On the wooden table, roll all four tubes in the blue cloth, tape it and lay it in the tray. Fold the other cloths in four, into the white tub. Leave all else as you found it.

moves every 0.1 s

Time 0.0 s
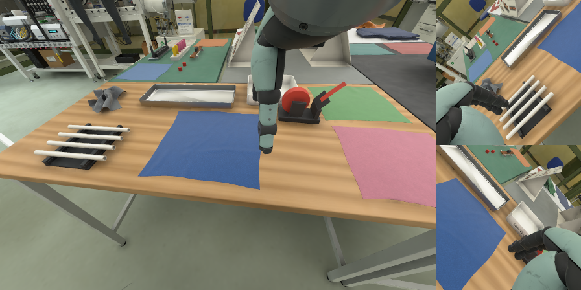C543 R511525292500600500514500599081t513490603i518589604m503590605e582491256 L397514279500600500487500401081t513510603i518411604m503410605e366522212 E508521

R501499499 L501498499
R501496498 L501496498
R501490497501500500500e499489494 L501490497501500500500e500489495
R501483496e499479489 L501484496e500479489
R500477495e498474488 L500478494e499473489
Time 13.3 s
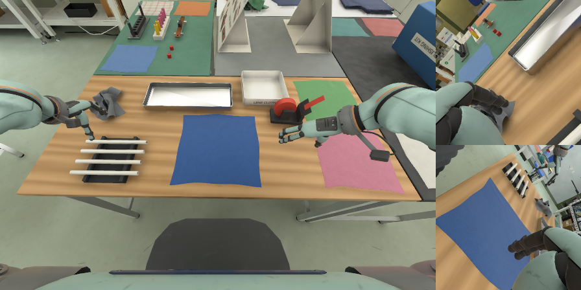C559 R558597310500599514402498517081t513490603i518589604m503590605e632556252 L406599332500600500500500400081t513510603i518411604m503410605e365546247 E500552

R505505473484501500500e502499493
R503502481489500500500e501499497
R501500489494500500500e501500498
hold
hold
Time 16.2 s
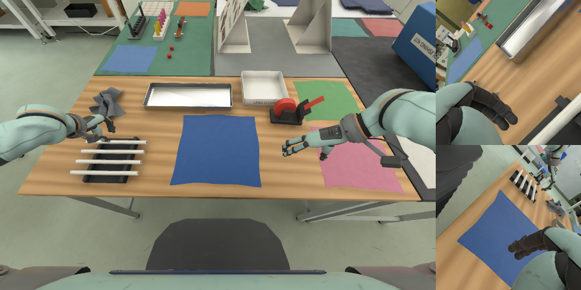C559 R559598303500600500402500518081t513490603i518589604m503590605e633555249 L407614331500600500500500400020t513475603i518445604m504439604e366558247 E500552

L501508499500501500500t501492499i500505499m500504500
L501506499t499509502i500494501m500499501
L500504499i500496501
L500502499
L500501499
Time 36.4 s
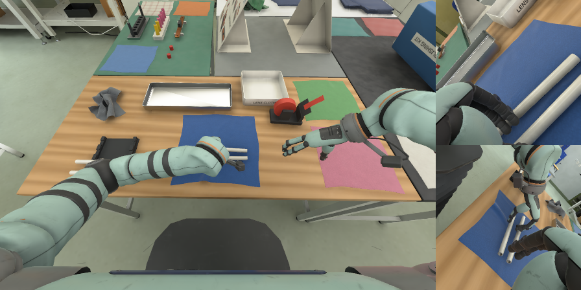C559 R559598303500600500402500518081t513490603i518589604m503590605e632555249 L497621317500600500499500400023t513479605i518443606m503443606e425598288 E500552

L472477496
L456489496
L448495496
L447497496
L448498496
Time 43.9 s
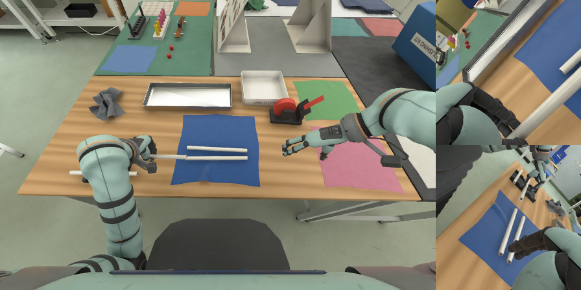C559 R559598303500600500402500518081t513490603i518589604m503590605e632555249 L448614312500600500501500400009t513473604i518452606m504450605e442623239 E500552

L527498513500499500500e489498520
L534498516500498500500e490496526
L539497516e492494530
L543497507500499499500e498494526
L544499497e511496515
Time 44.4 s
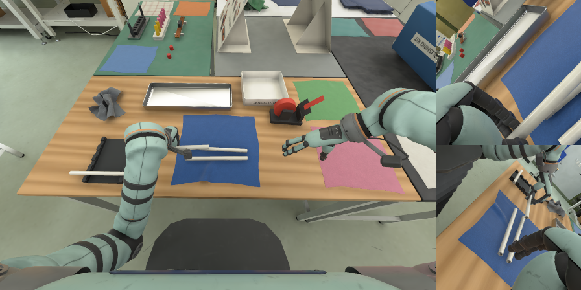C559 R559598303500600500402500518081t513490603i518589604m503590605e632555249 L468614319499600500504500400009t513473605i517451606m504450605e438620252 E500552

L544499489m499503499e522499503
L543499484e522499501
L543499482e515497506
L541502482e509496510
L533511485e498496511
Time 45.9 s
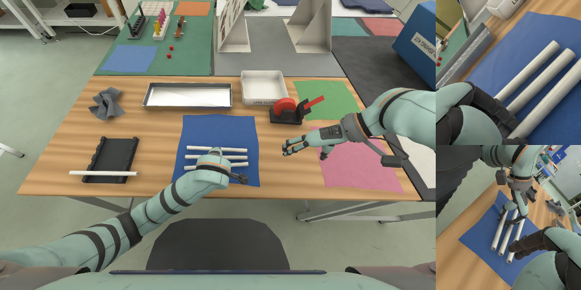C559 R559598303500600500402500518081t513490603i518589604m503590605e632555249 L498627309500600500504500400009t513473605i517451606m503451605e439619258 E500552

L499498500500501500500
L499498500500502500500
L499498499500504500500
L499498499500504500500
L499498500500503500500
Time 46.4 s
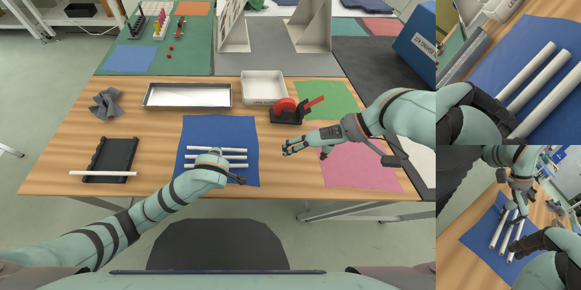C559 R559598303500600500402500518081t513490603i518589604m503590605e632555249 L498627309499600500499500400009t513473604i517451606m504451605e438618260 E500552

L499499500500502500500
hold
hold
L499498499
hold
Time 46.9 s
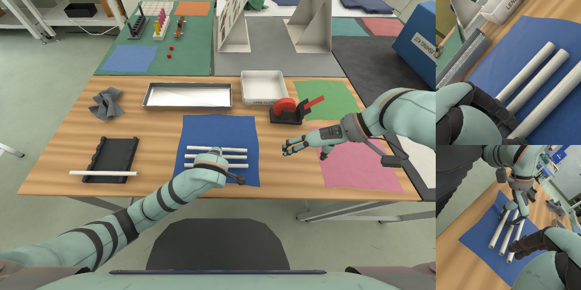C559 R559598303500600500402500518081t513490603i518589604m503590605e632555249 L498627309499600500498500400009t513473604i517451606m504451605e437618260 E500552

hold
Lt501489497i500509497m500503499
Lt500496499i500503499m500501500
Lt500501500i500499500m500499500
Lt500501500i500498500m500499500
Lt500502500i500498500m500498500
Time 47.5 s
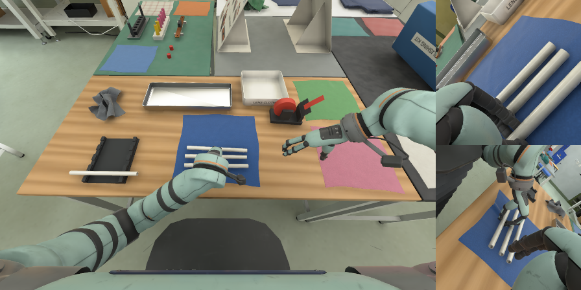C559 R559598303500600500402500518081t513490603i518589604m503590605e632555249 L498627309499600500498500400013t513475605i517449606m503449605e437618260 E500552

Lt500502500i500498500m500497500
Lt500503500i499497500m500496500
Lm500495500
Lt500501500
Li500498500m500499500
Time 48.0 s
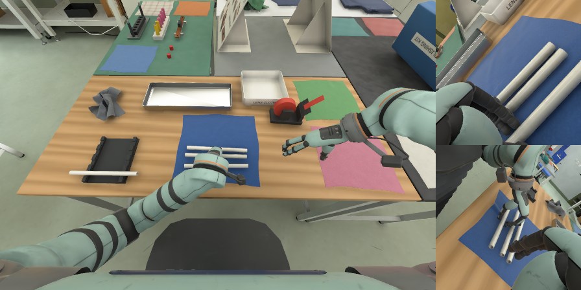C559 R559598303500600500402500518081t513490603i518589604m503590605e632555249 L498627309499600500498500400020t513477605i516446606m503445605e437618260 E500552

hold
Lm500501500
hold
hold
hold
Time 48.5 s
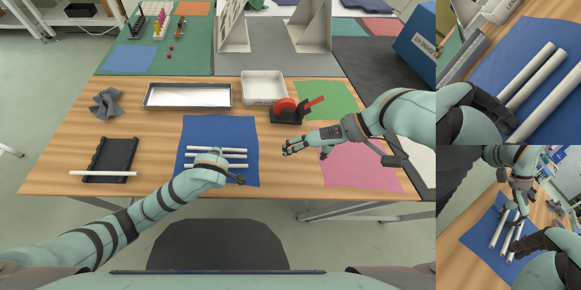C559 R559598303500600500402500518081t513490603i518589604m503590605e632555249 L498627309499600500498500400020t513477605i517445606m503445605e437618260 E500552

L499498499t500499500
L499493499t500502499i501497499m500497500
L498486499
L493477500t500502500
L484472503i500499500e510500497
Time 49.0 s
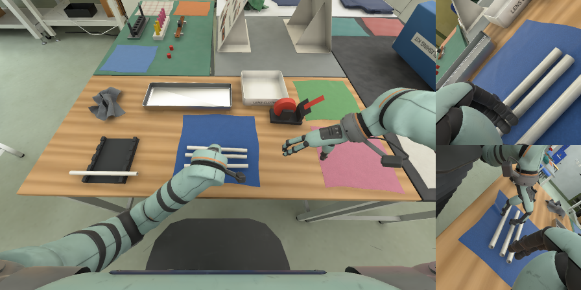C559 R559598303500600500402500518081t513490603i518589604m503590605e632555249 L497621310500600500498500400024t513479604i518442605m503443605e441618259 E500552

L469478508e493499500
L455488513e474499501
L448494515e463498502
L447496515500499500500e458495501
L448497515e456492500
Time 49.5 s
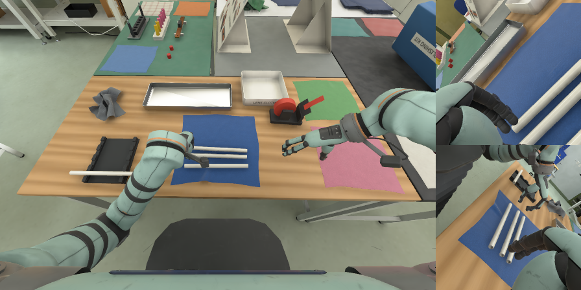C559 R559598303500600500402500518081t513490603i518589604m503590605e632555249 L474615317500600499498499400025t513479605i517442605m503442605e427617259 E500552

L448497513e456490497
L447497507e456490489
L447497500e457489481
L448498489500499500500
L449499481
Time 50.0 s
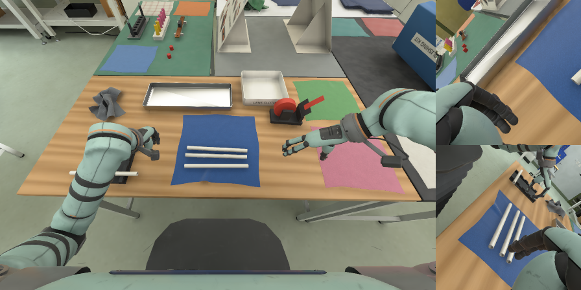C559 R559598303500600500402500518081t513490603i518589604m503590605e633555249 L445614319500600499499499400025t513479605i517442605m503442605e403611250 E500552

L450499477
L451499476
L452499477
L452500477e487487453
L456503479
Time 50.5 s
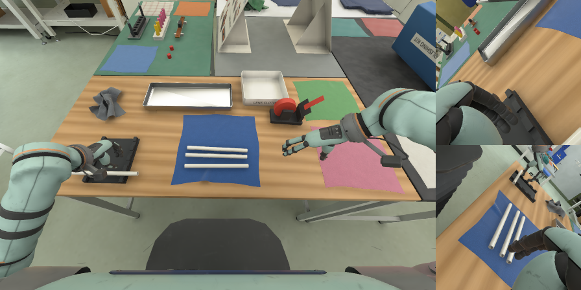C559 R559598303500600500402500518081t513490603i518589604m503590605e633555249 L418614307500600499499499400025t513479605i517442605m503442605e389603224 E500552

L462508482
L476516488
L490522494
L498518498
L500510500
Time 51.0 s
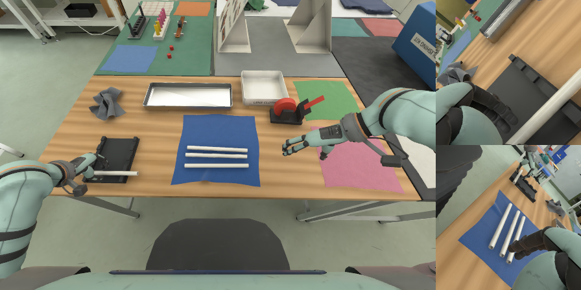C559 R559598303500600500402500518081t513490603i518589604m503590605e633555250 L406623302500600499499499400025t513479605i517442605m503442605e392603211 E500552

L500504499
L500500499501500500500
hold
hold
Lt500496500i500503500m500502500
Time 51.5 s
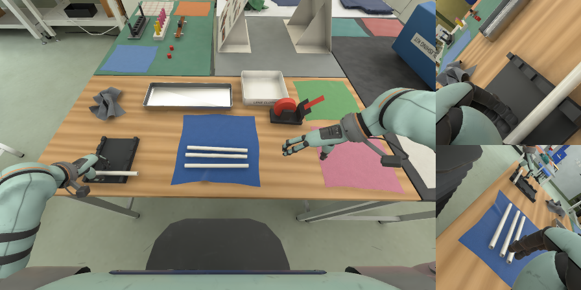C559 R559598303500600500402500518081t513490603i518589604m503590605e633555249 L406624302500600500499500400024t513479605i517442605m503442605e393604210 E500552

L500499499t500494500i500505500m500505500
Li500505500
Lt500495500i500505500m500505500
Lt500495500i500505500m500505500
Lt500495500i500505500m500505500
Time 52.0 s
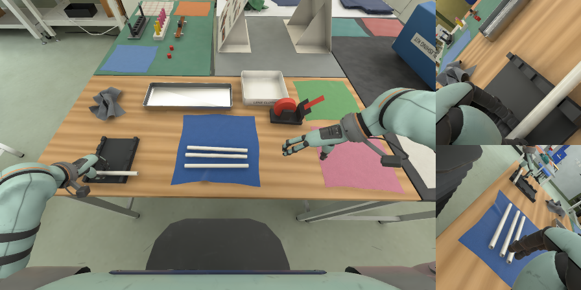C559 R559598303500600500402500518081t513490603i518589604m503590605e633555249 L406624302500600500499500400012t513473605i517449606m503449605e393604210 E500552

Lt500498500i500501500m500500499
Lt501492497i500504498m500501499
L500499499t501486495i500508497m500503498
Lt502483493i500511496m500505498
hold
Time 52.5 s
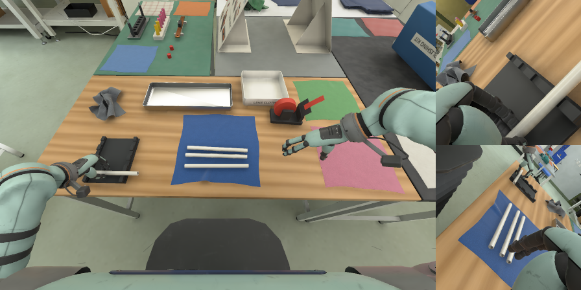C559 R559598303500600500402500518081t513490603i518589604m503590605e633555249 L406624302500600500499500400009t513471604i518449605m503448605e394604210 E500552

Lm501506498
Lt501485495i499512496
hold
hold
L500493499
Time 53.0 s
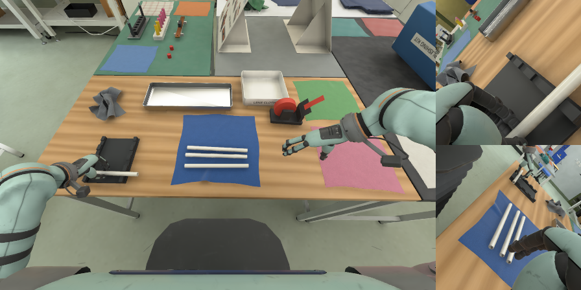C559 R559598303500600500402500518081t513490603i518589604m503590605e633555249 L406624302500600500499500400009t513471604i518450605m504449605e394604210 E500552

L501486500e495498506
L507478503e491497514
L514474507
L528481514
L540490520e499506544
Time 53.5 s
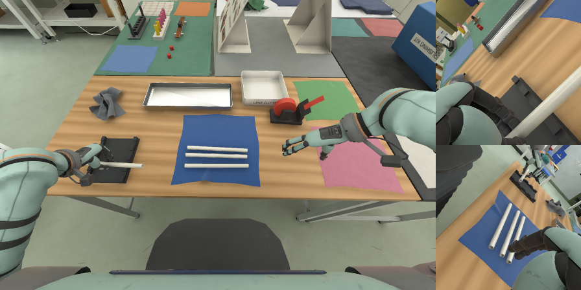C558 R559598303500600500402500518081t513490603i518589604m503590605e633555250 L416614307500600500499500400009t512471604i518450605m504449605e389602220 E500552

L544495523t503484494i499510496e508511549
L545497523e514512549
L545498522e520512549
L546498521e526511547
L546498520e530509543
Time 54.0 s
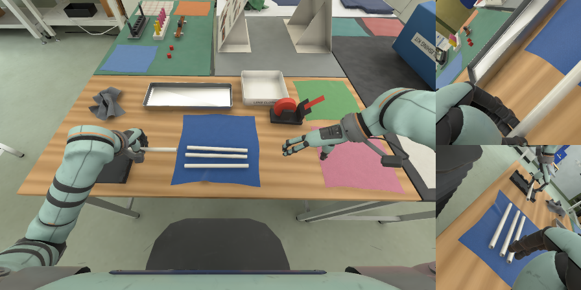C559 R559598303500600500402500518081t513490603i518589604m503590605e633555249 L441614319499600500499500400009t513471604i518450605m504449605e397609247 E500552

L546497517e534508538
L547498507
L548498495
L547498485
L545499478
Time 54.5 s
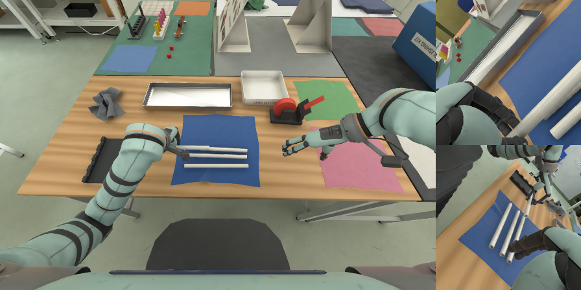C559 R559598303500600500402500518081t513490603i518589604m503590605e632555249 L468614318500600500499500400009t513471604i518450605m504449605e418615260 E500552

L545499475
L544499475499501500500e543509493
L544500476e540506493
L543502477
L537509479
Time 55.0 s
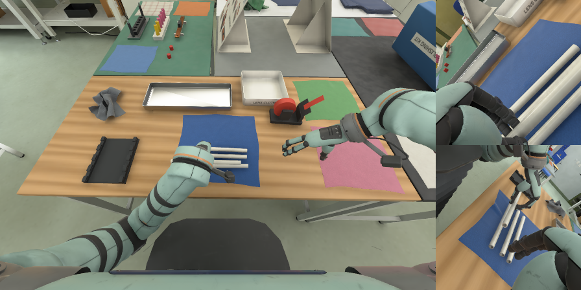C559 R559598303500600500402500518081t513490603i518589604m503590605e632555249 L492615305499600500499500400009t513471604i518450605m504449605e441619256 E500552

L528518483500501499500
L515523490
L503523497e478497510
L498517500e481497510
L498510500e489498506
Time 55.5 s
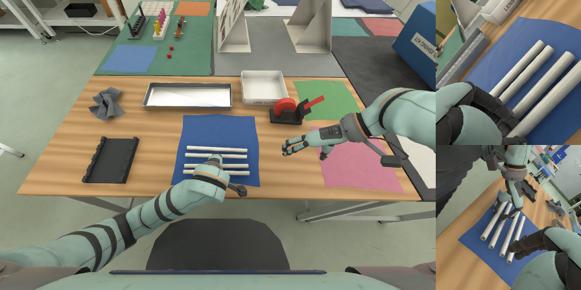C559 R559598303500600500402500518081t513490603i518589604m503590605e632555249 L498626302500600500498500400009t513471604i518450605m504450605e437619258 E500552

Le495499502
hold
hold
L498502500
hold
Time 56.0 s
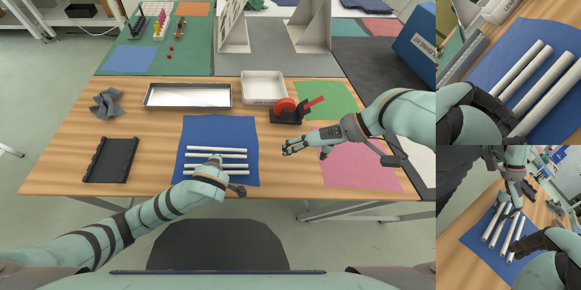C558 R559598303500600500402500518081t513490603i518589604m503590605e632555250 L498626303500600501498501400009t514471604i518450605m504450605e435619259 E500552

hold
L499502499499499500500t501485495i499510496
Lt500493498i500504498m500502499
Lt500501500i500499500m500499500
L498502499t500501500
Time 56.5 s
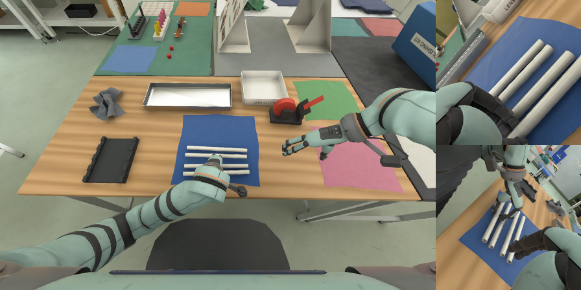C558 R559598303500600500402500518081t513490603i518589604m503590605e632555250 L498626302500600501498501400011t514473605i518449605m504450604e436619258 E500552

Lt500501499i500498500m500497500
Lt500501500i500498500m500496501
Lt500501500i500497500m500495501
Lt500501500
Lm500495501
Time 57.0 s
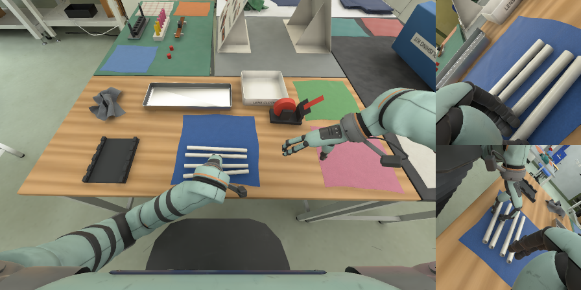C558 R559598303500600500402500518081t513490603i518589604m503590605e632555250 L498626302500600501498501400016t514475605i518446605m504448604e436619258 E500552

hold
L499502499m500495502
L499501498
hold
hold
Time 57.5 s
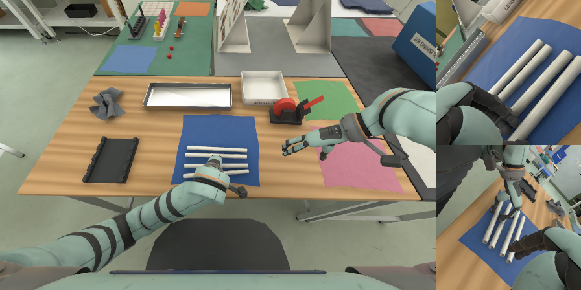C558 R559598303500600500402500518081t513490603i518589604m503590605e632555250 L498626302500600501498501400017t514475604i518446605m504445604e436619258 E500552

L498497499t500502500i500499500m500495502
L498490499t500504500i500497500m500492502
L495480500499501500500t499503500m500495501
L492473499500502500500t499502500m499501499e516501494
L490478499500507500500
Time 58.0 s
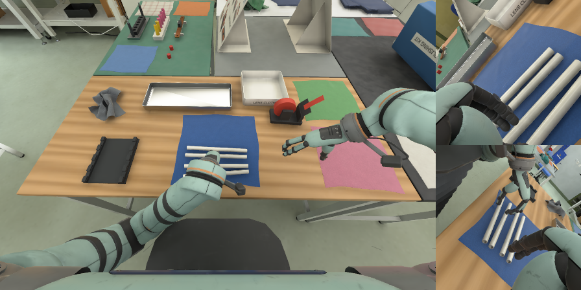C559 R559598303500600500402500518081t513490603i518589604m503590605e632555249 L496618301500600500495500400024t513478604i518443605m504440606e441620255 E500552

L489487499500513500500
L488493500500515500500
L486494501500515500500
L485494501500515500500e467491515
L484494500500515500500e465489515
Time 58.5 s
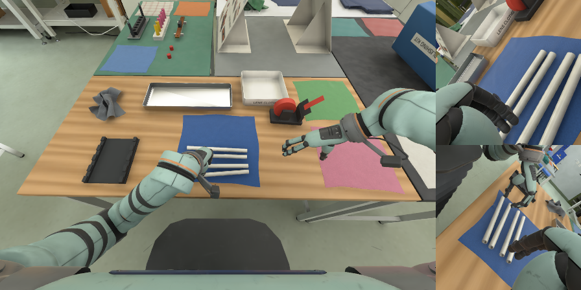C559 R559598303500600500402500518081t513490603i518589604m503590605e632555249 L489614302499600500467500406024t513479604i518443605m503442605e429617261 E500552

L484494500500515500500
L484495501500514499500
L484495501500514499500
L484494500500515500500
L485494500500514500500
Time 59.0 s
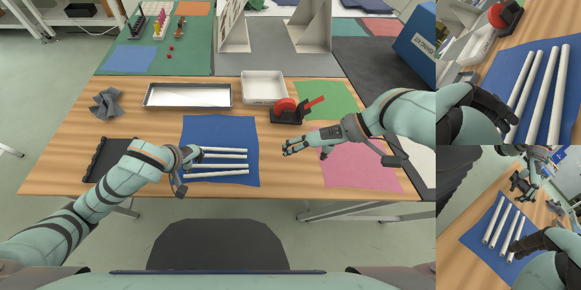C559 R559598303500600500402500518081t513490603i518589604m503590605e632555249 L481611303500600500442500419024t513479604i518443605m503442605e411610264 E500552

L487495501500512500500
L489496500499510500500
L491497500499508500500
L494498500500506500500
L496498499
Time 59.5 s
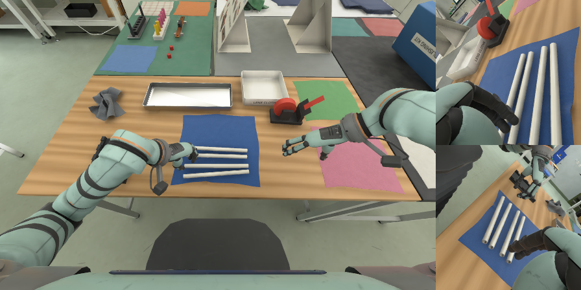C559 R559598303500600500402500518081t513490603i518589604m503590605e632555249 L476610303499600500430499429024t513479604i518443605m503442605e403606264 E500552

L498498499500501499500
hold
hold
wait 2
R497500498t500505501i500495501m500494500 L499500498500502500500t500503500i500497500m500497500
R494502497t500511501i500489501m500489500 L498501497500504500500
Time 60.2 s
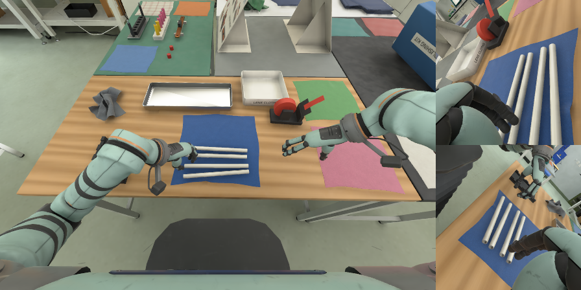C559 R558598303500600500402500518081t513490604i518588605m503589605e632555249 L476610303500600500428500430025t513479604i518442605m503442605e402606263 E500552

R489505496500499501500t500511501i500488501m500488500 L496502495501506500500t500503500
R485509495t500513500i500488500m500488500 L495504493501509499500
R481511494t500511500i500489500m500488500 L494505492500512499500
R479512492501499501500t500512500i500489500m500488500 L493505492500513499500
R478513492t500513500i500489500m500488500 L492506492501513498500
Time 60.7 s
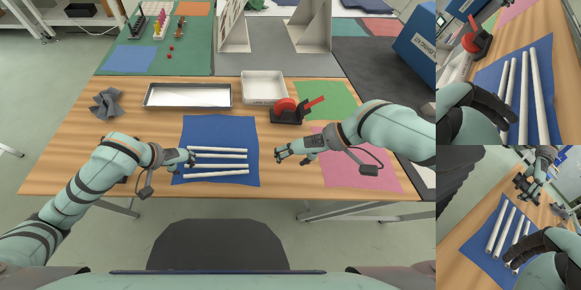C559 R550604300499600500401499516048t513508605i518569606m503570605e630563253 L474613300501600500417501445030t513482604i518440605m503439605e397606257 E500552

R478513492500499501500t500505500i500498500m500499500 L492506491501514498500
R478513493500499502500t501514498i500492499m500496499 L493506491500514499500e493499487
R478513493t500501500i500497500m500496500 L493506492500513499500
R479513492t500504499i500495499m500497499 L493507491501514499500
R479513492500499501500t501514497i500489498m500493499 L493507491501514499500
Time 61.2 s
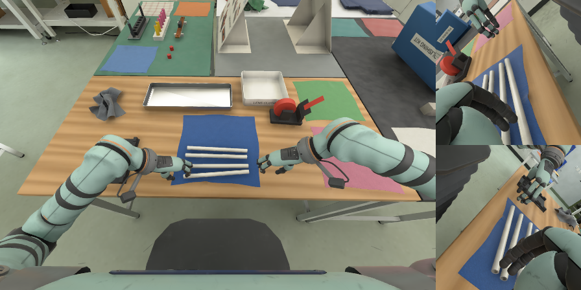C559 R538612297497600500401497515030t513519604i518560605m504562605e625575258 L470618296504600501405504469030t513482604i518440605m503439605e393605250 E500552

R479515493500499502500t500501500i500498500m500499500 L494508492500512499500
R481516494t500508498i500495499m500497500 L495510493500510499500
R486518495t499491502i500506501m500502501 L497514495500507500500
R490519496 L499515497500504500500e506507491
R494516497 L500511502500502500500
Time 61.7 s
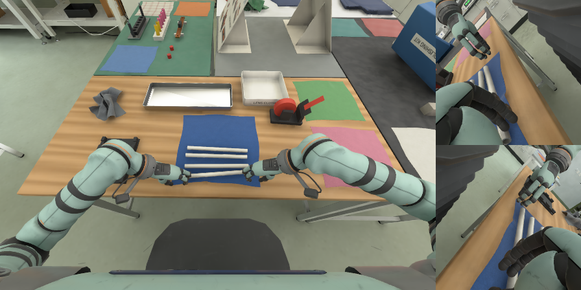C559 R529622294495600500401495514025t513521604i518558605m504560605e618586259 L468625293505600500401505485030t513482604i518440605m503439605e393606244 E500552

R498512498e495512493 L500506507
R499507499t500499500 L500502507
R500503499 L500500504
L500499502
R500499499
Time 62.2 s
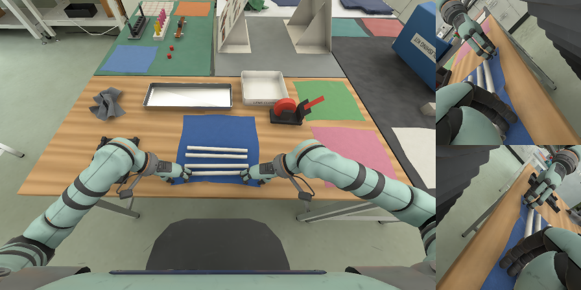C559 R528627294495600500401495514030t513518605i518560605m504561605e617590257 L468627296505600500401505486030t513482604i518440605m503439605e394606246 E500552

hold
hold
R500500499 L500500499
R500501499 L500501499
R500501499 L500501499
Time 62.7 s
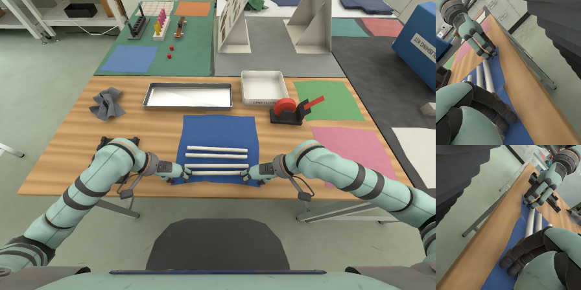C559 R528627294495600500401495514030t513518605i518560605m504561605e617590257 L468627296505600500401505486030t513482604i518440605m503439605e394607246 E500552

R500501499 L500501499
hold
hold
R498500500t501505500i500495500m500495500 L501501500t500495500i500505500m500505500
R497500500 L502501500
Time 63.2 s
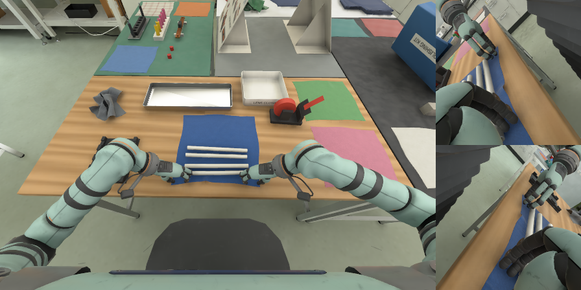C558 R528628294495600500401495514026t512519605i518558605m504559605e616590258 L468628296505600500401505486027t512481604i518442605m503441605e394607246 E500552

R497500500i500495500m500495500 L503501500i500505500m500505500
R498500500t500505500i500495500m500495500 L503501500t500495500i500505500m500505500
R498500500t500504500i500495500m500495500 L502500500i500505500m500505500
R497500500t500504500i500495500m500495500 L502500500t500496500i500505500m500505500
R497500500t500505500i500495500m500495500 L503501500t500496500i500505500m500505500
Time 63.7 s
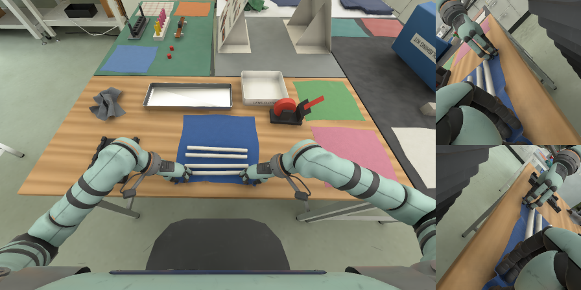C558 R526628294495600500401495514013t513525605i518551605m504551605e615591258 L469627296505600500401505486014t512475604i518449605m503449605e395607247 E500552

R497500499t500505500i500495500m500495500 L503501500t500496500i500505500m500505500
R497500499t500505500i500495500m500495500 L502501500t501496500i500506500m500505500
R498500500t500505500i500495500m500494500 L502500499t501496500i500506500m500505500
R499500500t500505500i500494500m500494500 Lt500496500i500506499m500505500
Rt500505500i500494499m500494500 Lt500496500i500506499m500506500
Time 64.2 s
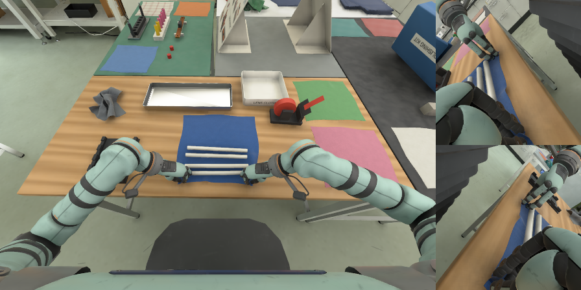C558 R526628294495600500401495514000t513531605i518544606m504543606e615592259 L470628296505600500401505486001t513470604i518457605m503456606e396607248 E500552

Rt500506500i500494499m500494500 Lt500495500i500505498m500506499
Rt500507499i500494498 Lt500495500i500504499m500506500
Rt501508497i499495498m500496498 L500501500t500494500
Rt502520493i498488495m501492496 L500501500t501492498i499503499m501503499
Rt504530486i497483491m501489493 Lt502480493i498511495m501507496
